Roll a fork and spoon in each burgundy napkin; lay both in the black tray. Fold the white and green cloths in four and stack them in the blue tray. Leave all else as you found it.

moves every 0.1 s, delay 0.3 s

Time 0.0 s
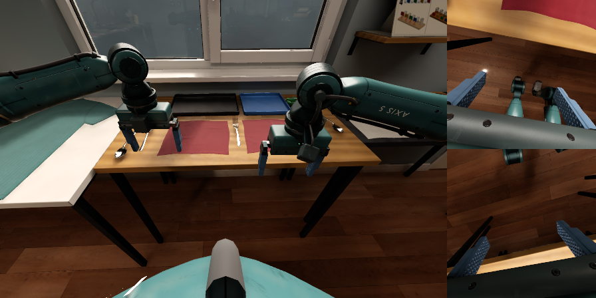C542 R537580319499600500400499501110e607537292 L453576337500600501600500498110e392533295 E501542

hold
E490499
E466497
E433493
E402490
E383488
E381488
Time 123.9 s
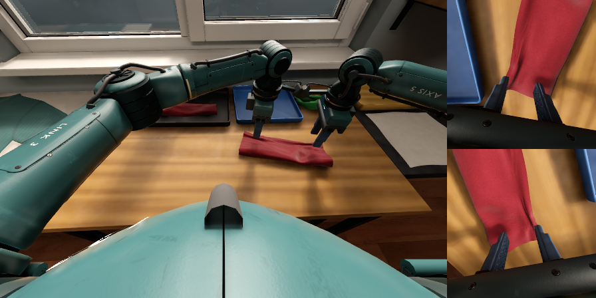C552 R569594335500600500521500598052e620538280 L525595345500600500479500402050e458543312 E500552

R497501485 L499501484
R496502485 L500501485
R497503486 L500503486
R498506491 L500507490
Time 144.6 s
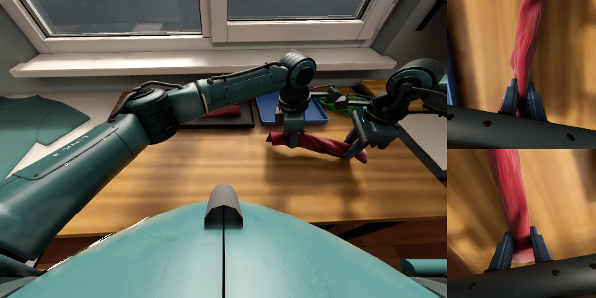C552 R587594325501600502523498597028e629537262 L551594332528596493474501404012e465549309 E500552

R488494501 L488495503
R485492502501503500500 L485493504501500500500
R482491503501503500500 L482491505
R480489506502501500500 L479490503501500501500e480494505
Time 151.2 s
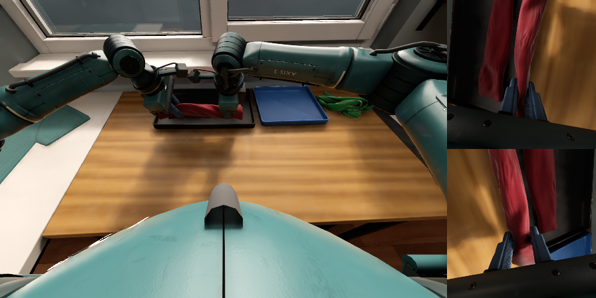C552 R501585358499593536499464593027e572534313 L464585357527590533496536407012e390549294 E500552

R500503519504502501500 L501504517503500500500
R501503521504502501500 L502504520503500500500
R500503522504501501500 L501504521503500500500e508499507
R500503522504501501500 L501504521503500500500
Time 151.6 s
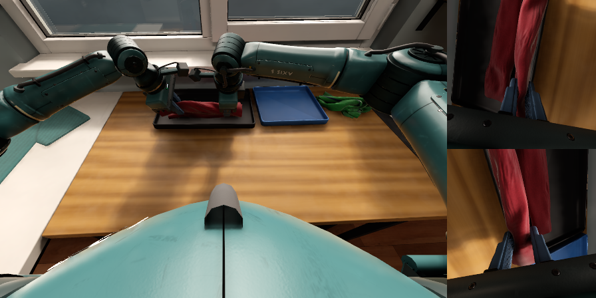C552 R501587364499592539499461592027e571535313 L464586363527589536496539408012e392550295 E500552

R500503522504502501500 L501504521503501500500
R500503522504502501500 L501505521503500500500
R500504522504502501500 L501505521504500500500
R500503522504501501500 L501505521504500500500
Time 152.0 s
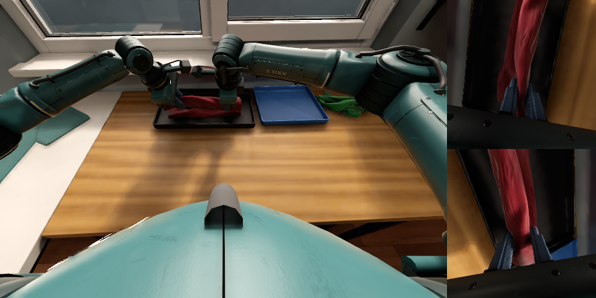C552 R501588374499590544499456590027e568536313 L464588372527587540496543410012e396550298 E500552

R500504521504502501500 L502505521503500500500
R500505521505502501500 L501506521503500500500
R500506521505501501500 L501507521504500500500
R499506520504501502500 L501507520504500500500
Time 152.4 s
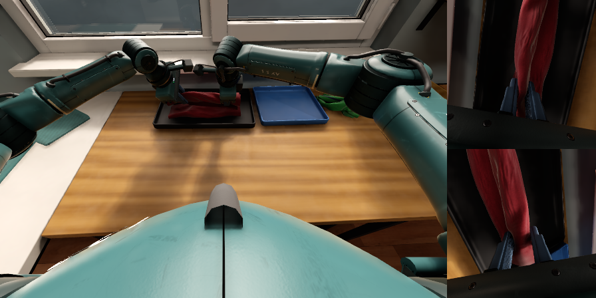C552 R501590383499588548499452588027e564538314 L464590382526585545496548412012e400551301 E500552

R500507520504501502500 L501509520504500500500
R500509519504501501500 L502510519503500500500
R499510515 L501512515502500500500
R499509511502502501500 L501511511
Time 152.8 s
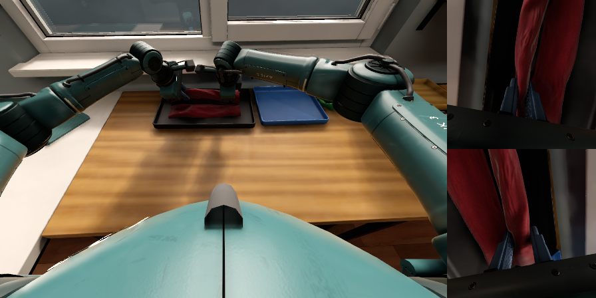C552 R501593392498584554499446584027e559541314 L464593391526582550495553415012e405553303 E500552

R499507508 L501509508501500500500
R500505506 L502506506
R500502504 L502504503
hold
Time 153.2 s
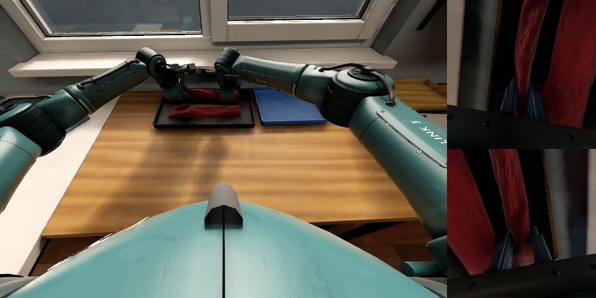C552 R501597397498583556499444583027e555543314 L463597396526581552495555416012e408554304 E500552

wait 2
R499500501 L502501500
R499501502 L502502502
R500502504 L502503503
R500502505 L502503504500500499500
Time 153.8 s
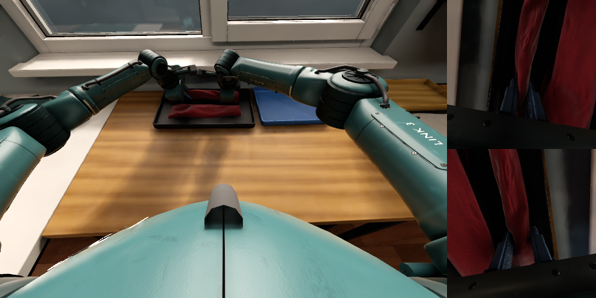C552 R501598398498583556499444583027e554544314 L463598397526581552495555417012e409555305 E500552

R500502505 L502504504
R499503505 L501504504
R499503505 L501504504
R500503504 L502504504
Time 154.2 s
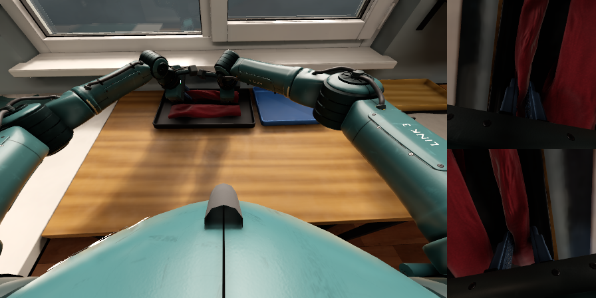C552 R501599400499583556499444583027e552545314 L464599399526581552495555417012e411555305 E500552

R500502504 L502504504
R500502504 L502503503
R499501503 L502502502
hold
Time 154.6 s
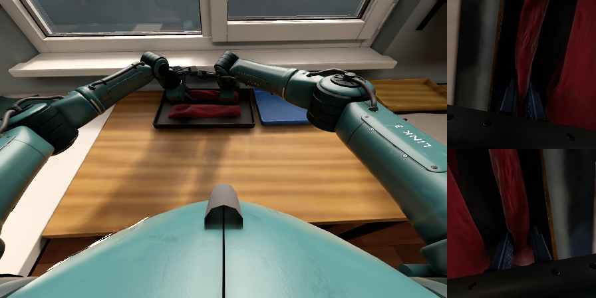C552 R501601402499583556499444583027e549546313 L463601401526581552495555417012e413556306 E500552

hold
hold
hold
hold
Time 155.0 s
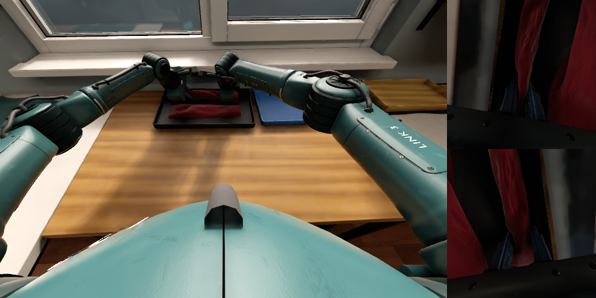C552 R501601403499583556500444583027e548546313 L464601402526581552495555417012e414556307 E500552

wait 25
R499499500501501501517 L501500499500500500523
R499498500 L501499498
R500496499 L501497498
R500497497 L500496498
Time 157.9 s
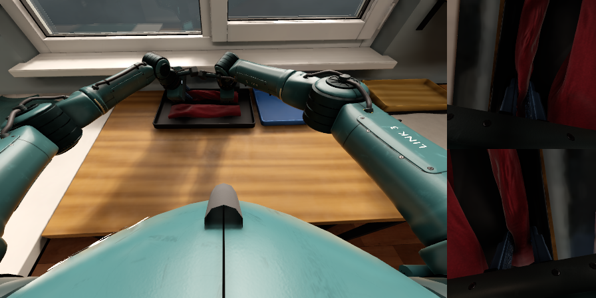C552 R501601403499583556500444583027e548546313 L464601402526581552495555417017e414556306 E500552

R500498497 L500496498
L500497499
hold
hold
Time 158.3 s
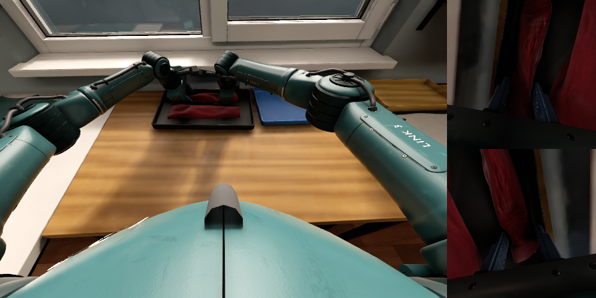C552 R501600402498582557501443582044e550545314 L464600401526581552495555417035e413555306 E500552

hold
R500496498 L500496498
R500492495 L500492495e494494499
R501487491499500500500 L500487491499500500500e490491497
R500484489 L500484488
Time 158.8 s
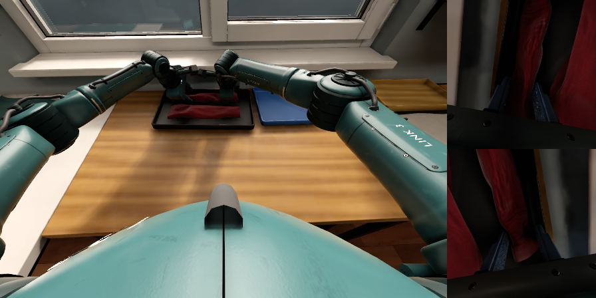C552 R501599402498582557501443582044e550545314 L464599400526581552495555417035e412555306 E500552

R500482488 L500483487
R500482488499500500500 L500482488
R501482488 L500482488499500500500
R500483487498500500500 L500483487497500500500
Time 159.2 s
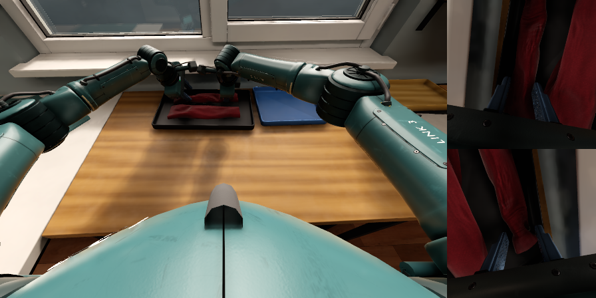C552 R501594398498583556501444583044e556541314 L464594396526582552495555416035e408552305 E500552

R500484485495500500500 L500484485495501499500
R500486483492500500500 L500486483492500499500
R500487483491500499500 L500487482491500500500
R500488483491500499500 L501488483491500500500
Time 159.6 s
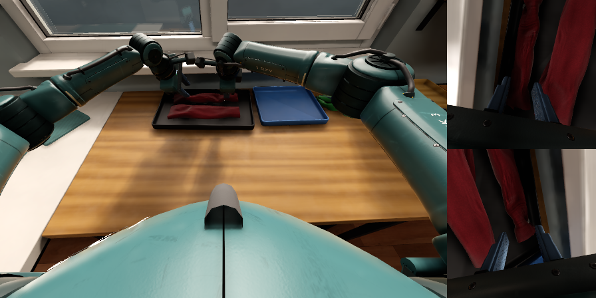C552 R501586392498584554501446584044e560536314 L464586391526583549495552415035e404549304 E500552

R500490487493500500500 L500490487493500500500
R500493492495500500500 L500494491495500500500
R500497496 L500497496
L500499499
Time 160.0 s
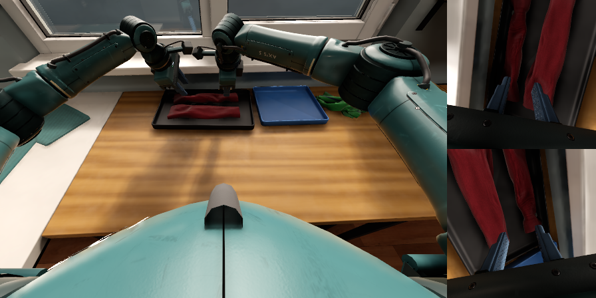C552 R501580384499590543500457590044e561533314 L464580383527588539496541409035e404545304 E500552

hold
hold
E492497
E470488
E438474
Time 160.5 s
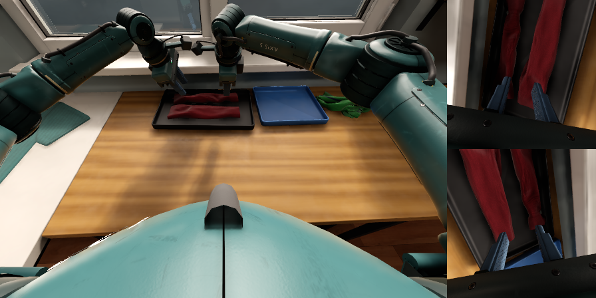C552 R501579383499592540500460592044e560532314 L464579381527589536496538408035e403545304 E500552

R500500499 E405460
E379449
E367444
E369445
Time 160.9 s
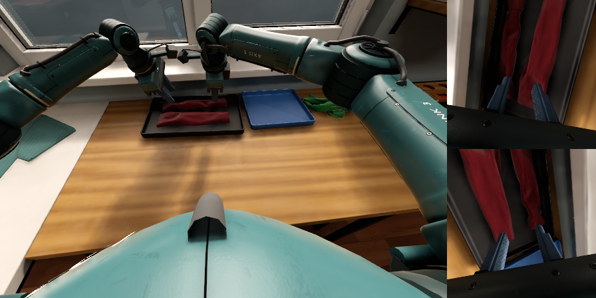C548 R477580380492592539486460591044e547534322 L441580373521589540511538408035e393546287 E491548

E387452
E416464
hold
hold
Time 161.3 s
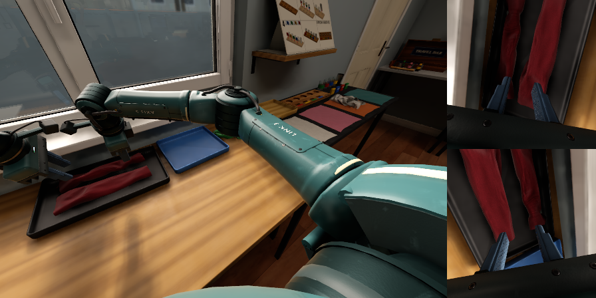C534 R401585343473592529440460569044e491538331 L374585318497589545558538428035e379551220 E459534

hold
hold
hold
hold
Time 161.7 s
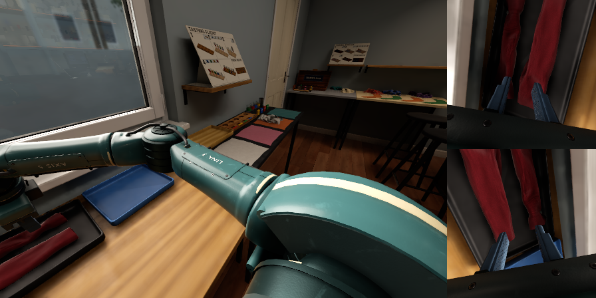C529 R378587318467592522426460554044e468541326 L357587288487589543572538442035e384553193 E446529

hold
B500499500
B500496500
B500492500
B501488500
B501483500
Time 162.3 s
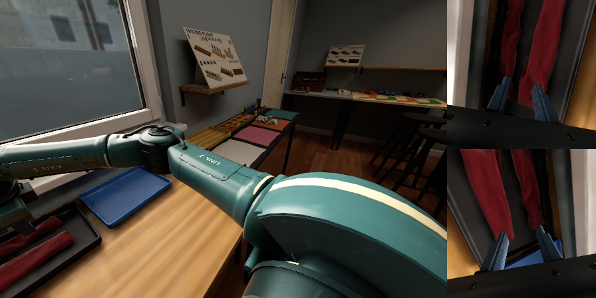C529 R378587318467592522426460554044e468541326 L357587287487589543572538443035e384553193 E446529

B502478500
B502474500
B502471500
B502469500
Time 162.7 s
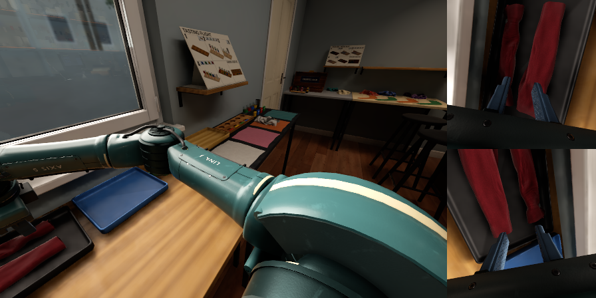C529 R378587318467592522426460554044e468541326 L357587287487589543572538443035e384553193 E446529

B502466500
B502465500
B502464500
B502464500
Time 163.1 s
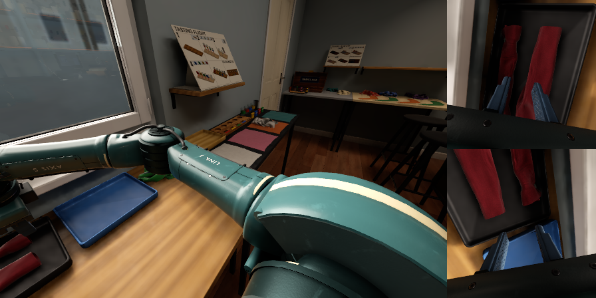C529 R378587318467592522426460554044e468541326 L357587287487589543572538443035e384553193 E446529

B502464500
B502465500
B502467500
B502469500
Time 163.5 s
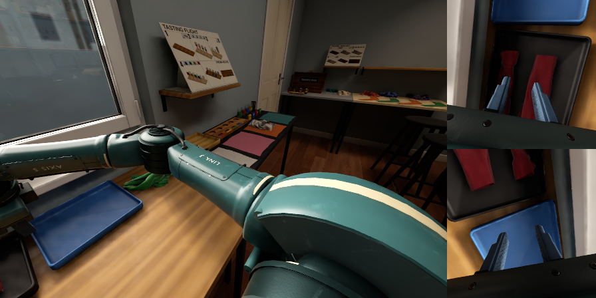C529 R378587318467592522426460554044e467541324 L357587287487589543572538443035e383553191 E446529

B502472500
B502475500
B501479500
B501484500
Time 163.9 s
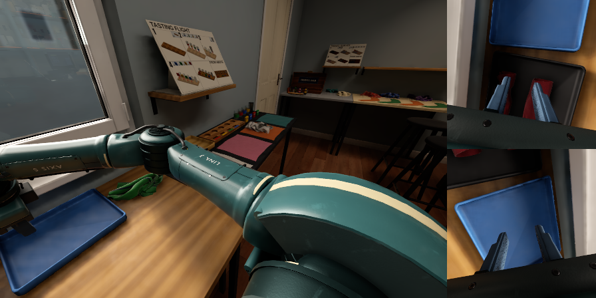C529 R378587318467592522426460554044e468541326 L357587287487589543572538443035e384553193 E446529

B501488500
B501493500
hold
hold
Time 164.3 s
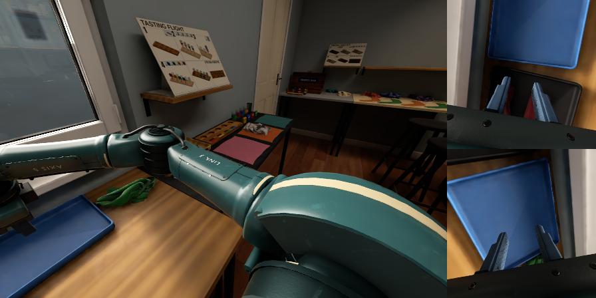C529 R378587318467592522426460554044e468541326 L357587287487589543572538443035e384553193 E446529

hold
hold
hold
E509503
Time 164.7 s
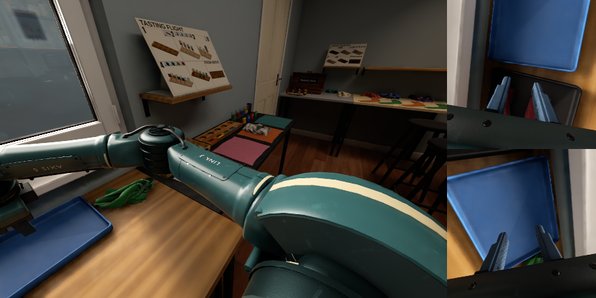C529 R378587318467592522426460554044e468541326 L357587287487589543572538443035e384553193 E446529

E534512
E568523
E598533
E617539
E618540
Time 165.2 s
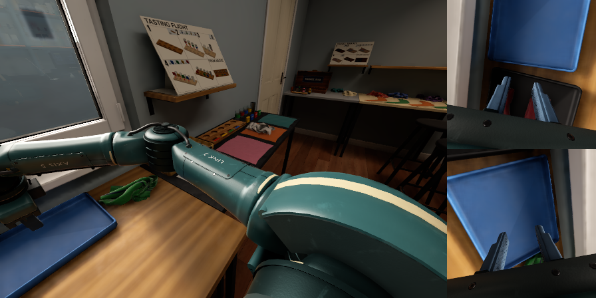C530 R385586327469592525430460560044e476540328 L362587298490589544568538437035e382553202 E450530

E602534
E570523
hold
hold
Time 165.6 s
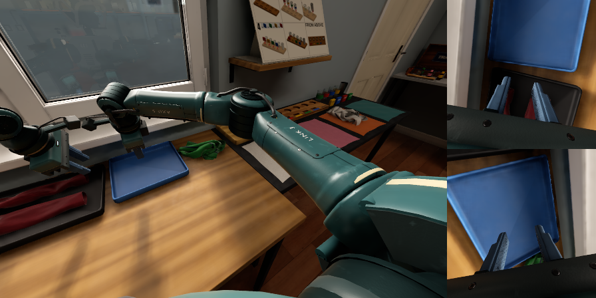C540 R445583370484592536466460585044e525536329 L411583355512589543531538413035e383549261 E478540

hold
hold
hold
hold
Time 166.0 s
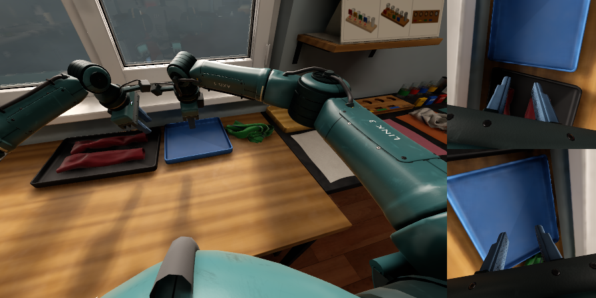C543 R471582378491592539482460590044e543535323 L435582370519589541515538409035e391548281 E488543

R500500500500500500540
R502500499500499499540 L500500498
R504499498500497499540 L499499495499499501500
R506499498500496499540 L498499492498498501500
R507498498500495498540 L498498490498498501500
R509498497500493497538 L498498488498498501500
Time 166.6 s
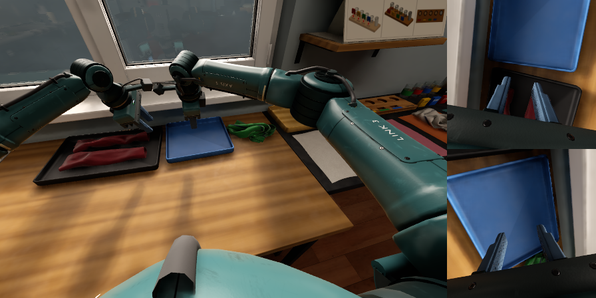C543 R472582378491592539481460590058e544535323 L435582369519589540515538409035e391548281 E489543

R511498496500492496500 L497498486497497501500
R513498496500491496500 L497498484497497502500
R514498495500490496500 L497497482497497502500
R515497494500489495500 L497497480496496502500
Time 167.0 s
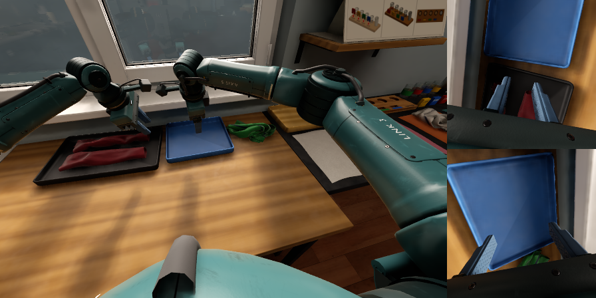C543 R475581377491592538471461588094e549534323 L434581364516591538517536408035e388547279 E489543

R516497494499488495500 L496497479495496502500
R516497494499488495500 L496497479495496502500
R516497494500488495500 L497496479496496502500
R516497494500488495500 L496496479496496503500
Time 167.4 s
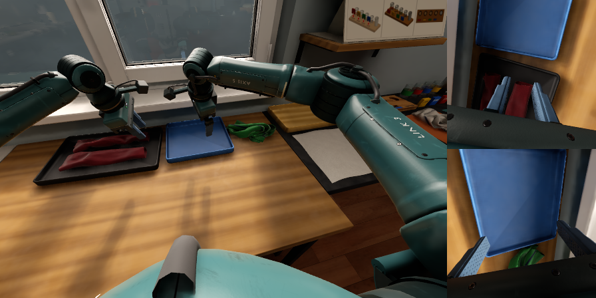C543 R481580374491593537455463581110e556533323 L433580356511593534521531407035e385546276 E489543

R517497494500488495500 L496497479496496503500
R517498494500488495500 L496497479496496502500
R516498495500488494500 L496497478495496502500
R516498496499488494500 L496496478495496502500
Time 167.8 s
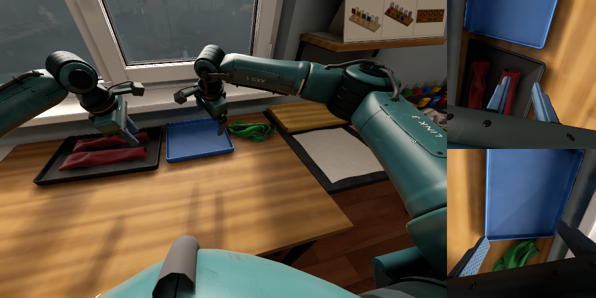C543 R489578371492593535438468571110e563532323 L431578347506596529526527407035e382545273 E489543

R517499499499488495500 L497496479496496502500
R517500502500488496500 L497497479496496502500e496494495
R517501506501488496500 L496497479496496503500e496493495
R517501507501488495500 L497497478496496502500
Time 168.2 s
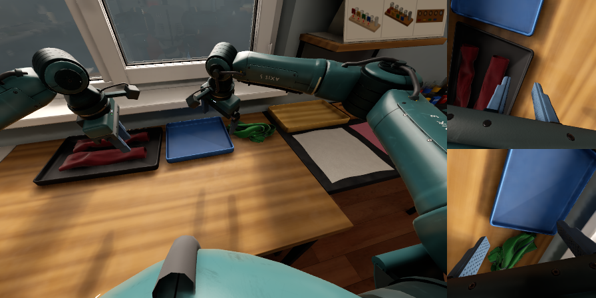C543 R496577369493594533423474558110e570531322 L429576337501597523531521407035e380543270 E489543

R517501507501488495500 L497498478496496501500
R517501508501488496500 L497499479496496500500
R517501508501488496500 L497500479496497499500
R517502508501488495500 L497500478496497499500
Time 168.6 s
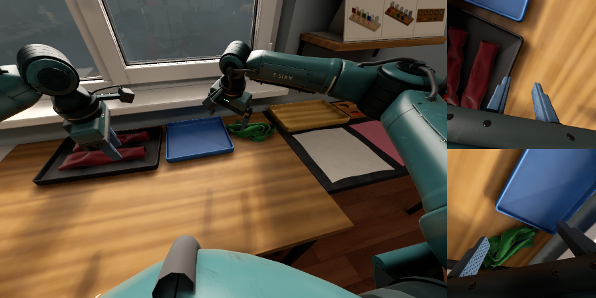C543 R504577372493594533412479542110e575531320 L428575328497598517536517408035e377541267 E489543

R517502507501488495500 L498500478497497499500
R517501507500488496500 L498501479497497499500
R517501507500488496500 L497501479496496499500
R517501508501488496500 L497500478496496499500
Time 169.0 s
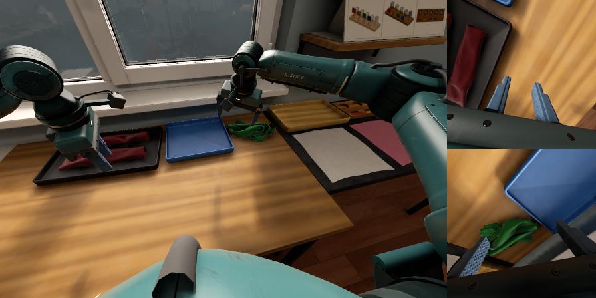C543 R511578375493594534404484524110e580531319 L427574318497599512541512410035e374541262 E489543

R517502508501488496500 L498500478496497499500
R516501507501488496500 L498500480497497499500
R515501506501489496500 L498500481497497499500
R514501506501491496500 L498500482497498499500
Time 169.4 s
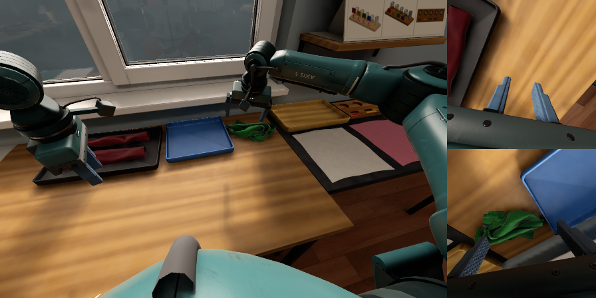C543 R519578379493594533401490506110e585532317 L426575308498600507546507412035e372541257 E489543

R512501505500492497500 L498500485497498499500
R510501504500493497500 L499500488
R508501504501494498500 L499500490498498500500
R506501503501495498500 L499500492
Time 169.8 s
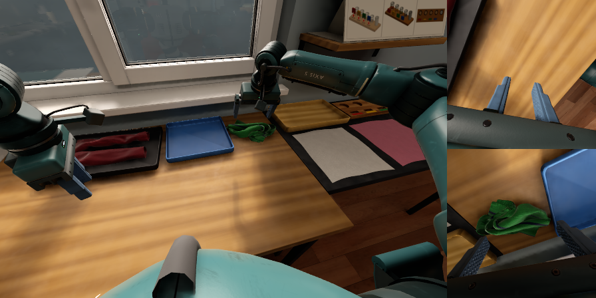C543 R525579381493594533401496490110e588532315 L425575300500600503550503413035e369541252 E489543

R505501502500497499500 L499500494499499500500
hold
L500500499
hold
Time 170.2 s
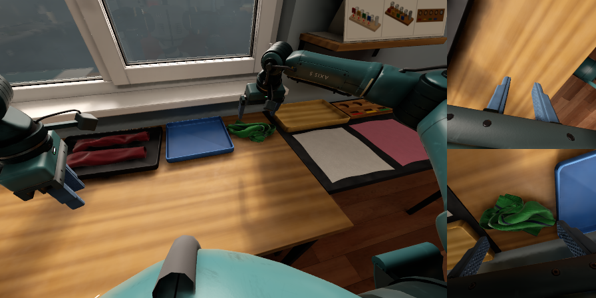C543 R529579383493594534402500481110e589532315 L424575296500600500552500415035e369541250 E489543

hold
R500508503
R500517507500499500500
R500522509
R499522509
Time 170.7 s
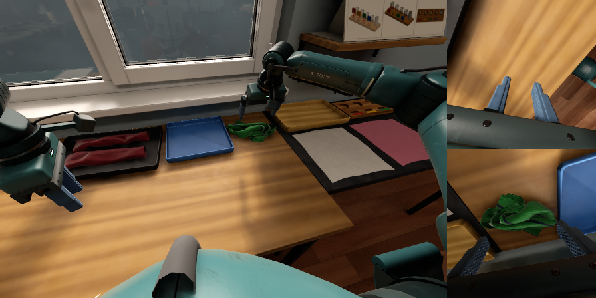C543 R529580383493594533402499481110e589533315 L424575295500600500552500415035e369541250 E489543

R499522508
R500519508
R501511505
R500503501
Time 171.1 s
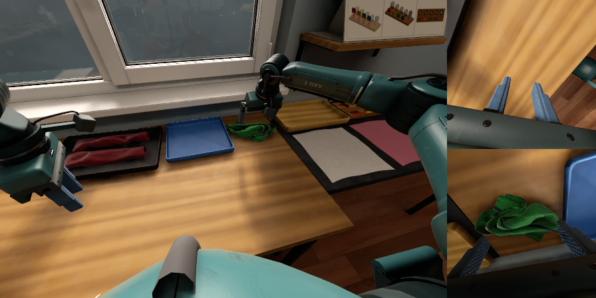C543 R529589387493594533402499480110e586537316 L424575296500600500552500415035e369541250 E489543

hold
hold
hold
R500501500
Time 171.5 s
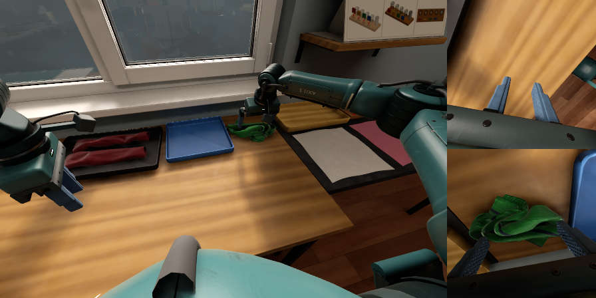C543 R529593389493594533402499480110e586539317 L424575296500600500552500415035e369541250 E489543

R500502500
R500504500
R500505500
R500505500
R499505500
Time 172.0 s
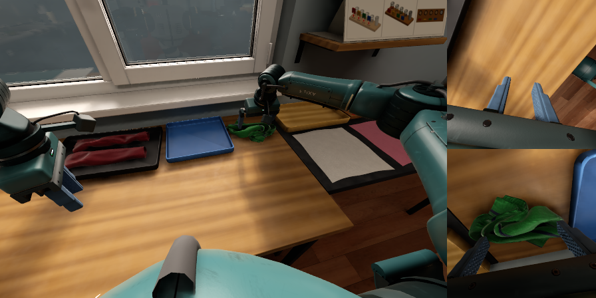C543 R529594389493594533402499480110e586539317 L424575296500600500552500415035e369541250 E489543

R499505500
R500506500
R501506500
R500506500
